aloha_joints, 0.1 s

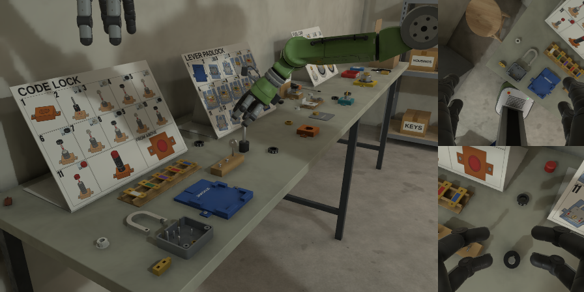R joints 12 -36 82 35 31 -52 77, 579 -250 103, 63 7 -77, 12 -99 0, 46, tips 18 -31 131, 18 31 130, -18 31 130, -18 -31 130. L joints 8 55 44 15 119 149 -141, 672 279 403, 0 1 -100, 31 -95 0, 126, tips 18 74 147, 18 -74 147, -18 -74 147, -18 74 147. Torso joints 839. Base. Camera 383 802 455, 22 -90 -38, -97 -23 0
[0.136, 0.952, 0.766, 0.263, 2.074, 2.598, -2.461, 1.00, 0.018, 0.074, 0.147, 0.018, -0.074, 0.147, -0.018, -0.074, 0.147, -0.018, 0.074, 0.147, 0.207, -0.622, 1.430, 0.616, 0.533, -0.909, 1.341, 0.36, 0.018, -0.031, 0.131, 0.018, 0.031, 0.130, -0.018, 0.031, 0.130, -0.018, -0.031, 0.130, 0.839, 0.000, 0.000, 0.000]

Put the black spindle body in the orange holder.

[0.136, 0.953, 0.764, 0.264, 2.075, 2.598, -2.460, 1.00, 0.018, 0.074, 0.147, 0.018, -0.074, 0.147, -0.018, -0.074, 0.147, -0.018, 0.074, 0.147, 0.148, -0.632, 1.430, 0.594, 0.324, -0.821, 1.611, 0.37, 0.018, -0.031, 0.130, 0.018, 0.031, 0.130, -0.018, 0.031, 0.130, -0.018, -0.031, 0.130, 0.839, 0.000, 0.000, 0.000]
